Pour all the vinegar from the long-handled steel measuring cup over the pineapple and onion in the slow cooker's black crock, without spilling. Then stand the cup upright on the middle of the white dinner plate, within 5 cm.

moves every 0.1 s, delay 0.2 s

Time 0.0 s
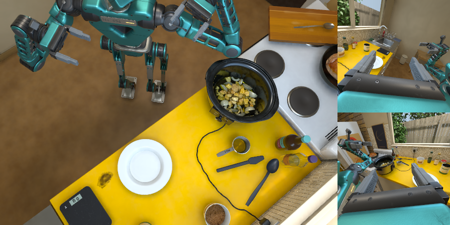C577 R428695358593515466466495406094e350755377 L516691375439509421421487560094e579748391

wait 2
L501499497502500501500
L502498493506499502500
L503497489509498503500
L503495484512498505500
L504495477516497506500
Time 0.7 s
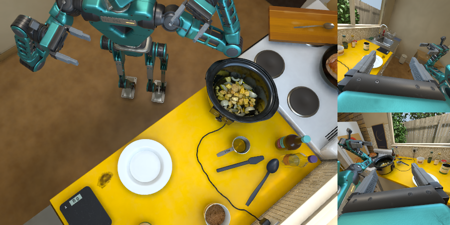C577 R428695358593515466466495406094e350755377 L517690373439513422421482558094e580746393

L506497471520495507500
L507499464522492508500e507478516
L508503457524489508500
L509509450526487508500
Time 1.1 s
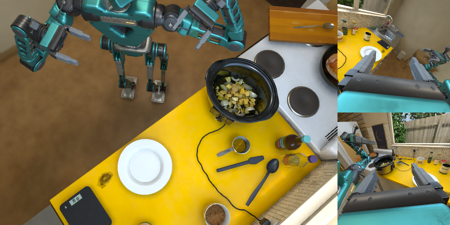C577 R428695358593515466466495406094e350755377 L519688362442528424420460545094e582738399

L512516444527484508500
L515525439528480507500
L518534437528477505500
L522543437527475502500e493463490
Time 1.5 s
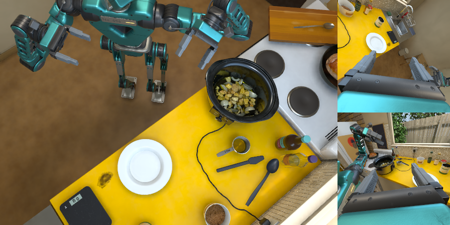C577 R428695358593515466466495406094e350755377 L523694339454553429421440507094e583723401

L527552439525473499500
L532559444523472496500
L536562452520471493500
L540563460518472490500
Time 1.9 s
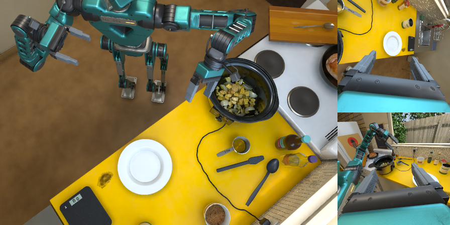C577 R428695358593515466466495406094e350755377 L533714311478580443429447453094e578706395

L543562467515473487500
L544557474511476484500
L543550480509479483500
L540543484506482482500
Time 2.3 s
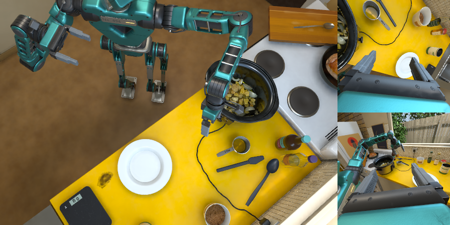C577 R428695358593515466466495406094e350755377 L551742294513592464451475417094e568696381

L537536487504485482500
L532528490503488483500
L527521491502491485500
L522517492500494487500
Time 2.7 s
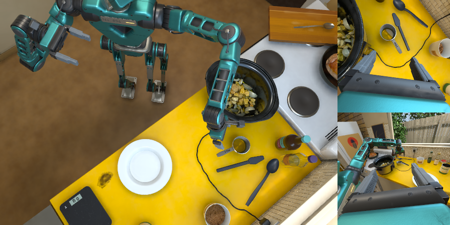C577 R428695358593515466466495406094e350755377 L568760288545587480470494405094e558696367

L517512494500496489500e485503485
L511508496500497491500
L506504497500498494500
L503502498
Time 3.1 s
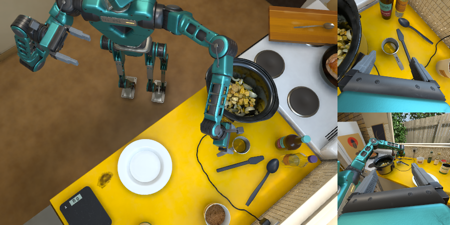C577 R428695358593515466466495406094e350755377 L577766285561578486478499402094e553698361

hold
hold
hold
R500502500 L500502500
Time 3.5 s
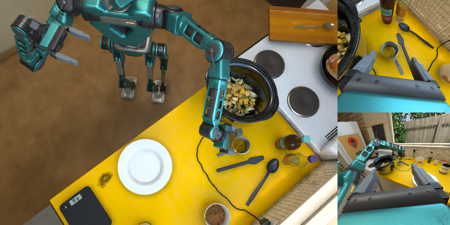C577 R428695358593515466466495406094e350755377 L578767284565575487480500402094e551699359

R500508500e500508500 L500509500e500508501
R500516500e500516499 L500517500e500516501
R500521499e500521500 L500521500e500520501
R500519500e500519500 L500518500e500519501
R500514501e500514499 L500513500e500515501
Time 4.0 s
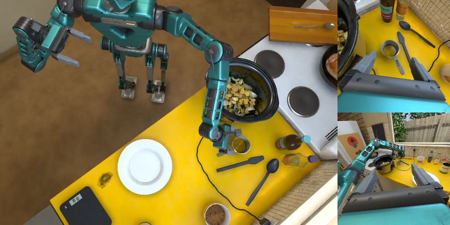C577 R428700358593515466466495406094e350761378 L578773284565575487480500402094e551705359

R500506500 L500506500
hold
hold
hold
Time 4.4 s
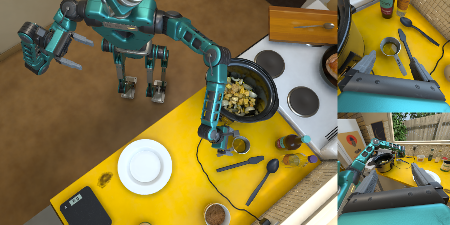C577 R428705358593515466466495406094e350765377 L578777284565575487480500402094e551709359

L501501500
L504505501
L509510502
L515517502
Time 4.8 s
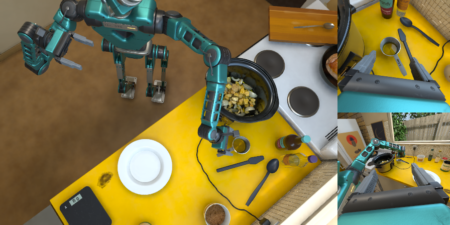C577 R428705358593515466466495406094e350765377 L579778284565575487480500402094e551709359

L520523502499500500500
L521526502
L521525501
L518522499
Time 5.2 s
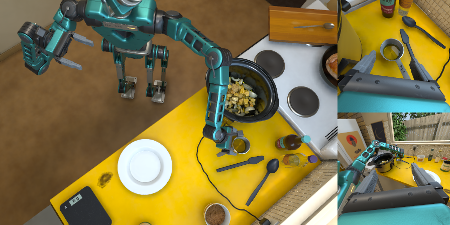C577 R428705358593515466466495406094e350765377 L586786285565575486480500402094e553713359

L515519498
L512516498
L511513498e496508494
L507509499e492502493
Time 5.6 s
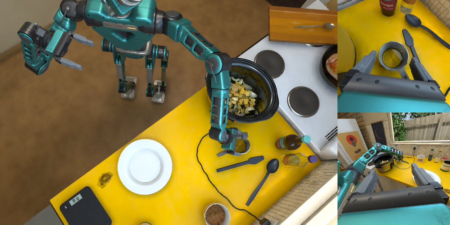C577 R428705358593515466466495406094e350765377 L594796284565575486480500402094e554721356

L504505499e489498492
hold
hold
hold
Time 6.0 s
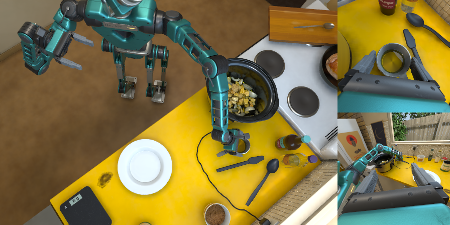C577 R428705358593515466466495406094e350765377 L596799283565575486480500402094e551721354

L500500500500500500460
L500500500500500500460
L500500500500500500460
L500500500500500500460
L500500500500500500490
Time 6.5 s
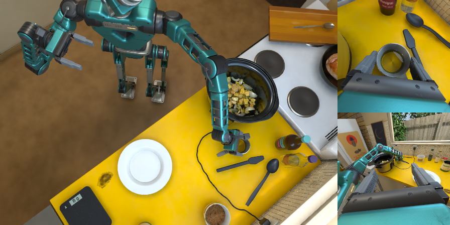C577 R428705358593515466466495406094e350765377 L596799283565575486480500402084e550721354

L500500500500500500490
L500500500500500500490
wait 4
L500496499
L500490498
L500480496
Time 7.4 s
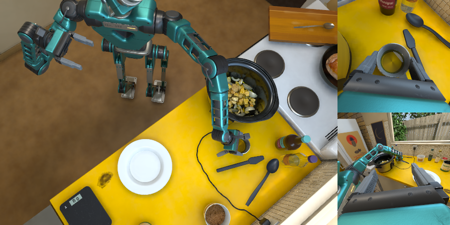C577 R428705358593515466466495406094e350765377 L596799283565575486480500402084e550720354

L499472495
L499461495
L499454495
L499450498
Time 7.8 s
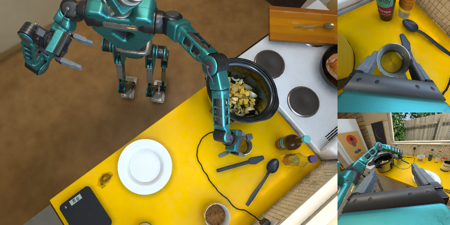C577 R428705358593515466466495406094e350765377 L596787281565575486479500402084e550715356

L498450502
L496451509
L494453515e509477522
L493457523e516479529
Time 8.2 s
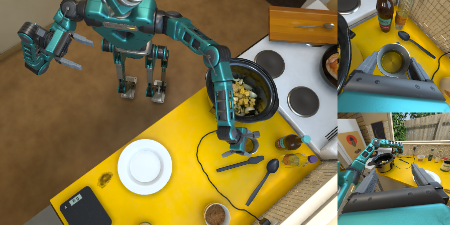C577 R428705358593515466466495406094e350765377 L595765282565575486479500402084e550705361

L492463531e516478534
L489470538
L488478543
L487486546
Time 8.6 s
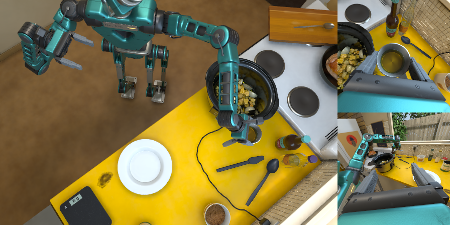C577 R428705358593515466466495406094e350765377 L591748295565575486479499402084e558695376

L487492548
L486496549
L486500549
L487504546
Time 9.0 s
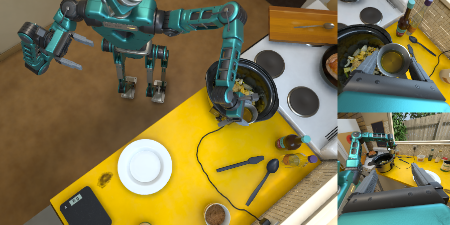C577 R428705358593515466466495406094e350765377 L587743314565575485479499402084e563691391

L488506541
L490506534
L492505526
L494504517
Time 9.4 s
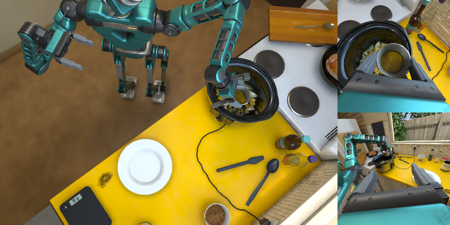C577 R428705358593515466466495406094e350765377 L581745334565575485479499402084e568692411

L497503510
L499501505
hold
L499500500
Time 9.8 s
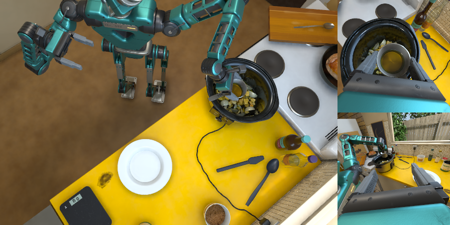C577 R428705358593515466466495406094e350765377 L579746340565575486479499402084e569692415

hold
hold
L500499500499499502500
L500498499498499505500
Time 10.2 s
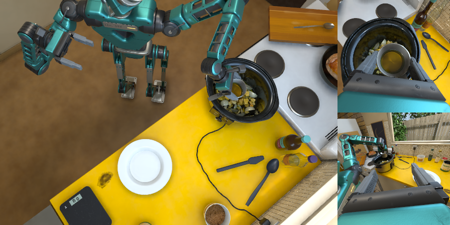C577 R428705358593515466466495406094e350765377 L579746340565575486480500402084e568692415

L500497498496498509500
L499496498494496513500
L500496498493496515500
L500497498492496515500
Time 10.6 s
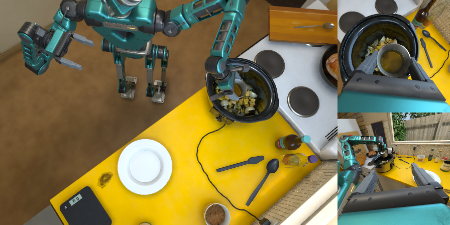C577 R428705358593515466466495406094e350765377 L579745339555582484484491402084e571695418

L500498498492495515500
L501498498492495516500
L501499498491496515500
L501500498491496514500
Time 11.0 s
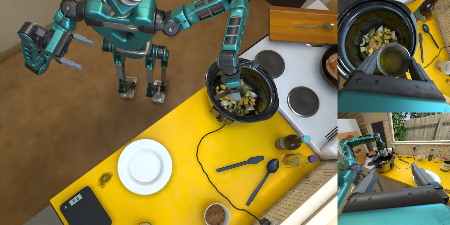C577 R428705358593515466466495406094e350765377 L579745338538590478493479403084e573700422

L502500499492496513500
L502500499493497512500
L502500500493497511500
L502501500493497510500
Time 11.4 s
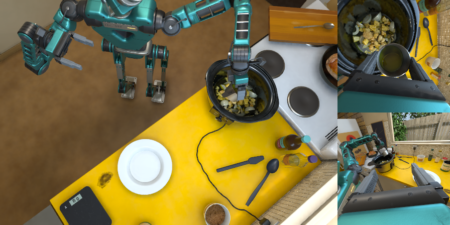C577 R428705358593515466466495406094e350765377 L580745337517593466506465406084e577708428

L502501500494497510500
L502500500494497510500
L502500500493497509500
L502501501493497509500
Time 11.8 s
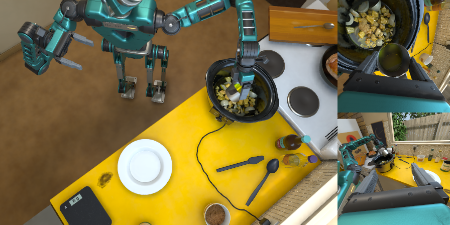C577 R428705358593515466466495406094e350765377 L581745337504591458517458411084e577712432

L502501501493497509500
L503501501493497509500
L503501501493497509500
L503501500493498509500
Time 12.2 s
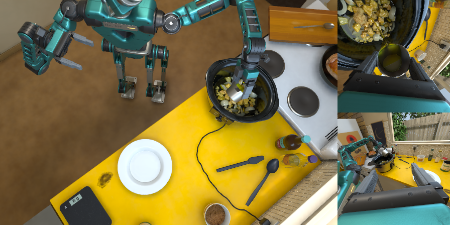C577 R428705358593515466466495406094e350765377 L582746337494585448527452417084e577716437

L503501501493498509500
L503501501493497509500
L503501501492497509500
L503501501492497509500
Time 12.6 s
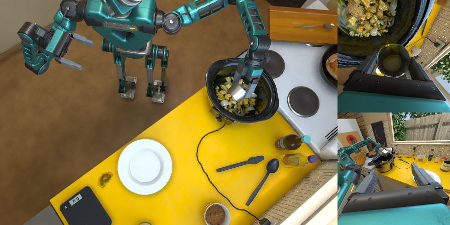C577 R428705358593515466466495406094e350765377 L583747338485579440536448423084e577719440

L503501502493497509500
L503502502493497509500
L503503502492497509500
L503503502491497509500
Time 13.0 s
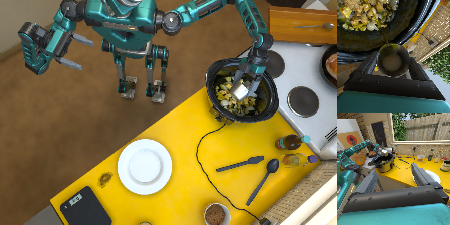C577 R428705358593515466466495406094e350765377 L585747338477567430549445432084e576725446

L504502502490497509500
L504501503490497510500
L504499503490496511500e497523509
L504498503490496510500e496524510
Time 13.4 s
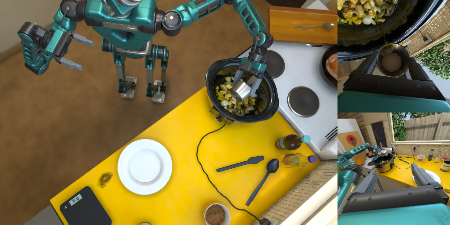C577 R428705358593515466466495406094e350765377 L586748339472552420560444443083e575732451

L503499502492498507500e497516506
L502500501495499504500
L501499501498499502500
hold
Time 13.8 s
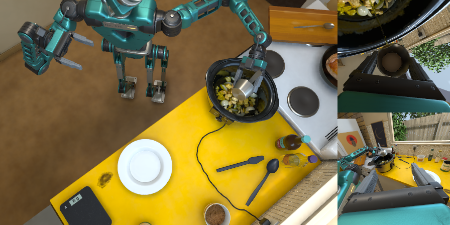C577 R428705358593515466466495406094e350765377 L588748340470539413568445452083e574740454

hold
hold
hold
hold
